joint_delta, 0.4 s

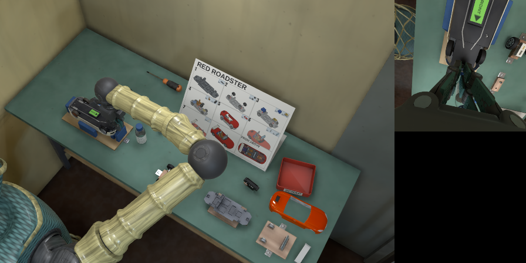R joints 117 31 70 116 109 75 -6, 614 -6 867, 0 1 -100, 100 -8 0, 8. Torso joints 459. Camera -39 -687 2355, 45 22 -87, 47 -88 1

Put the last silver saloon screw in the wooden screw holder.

R506501504498508506497501
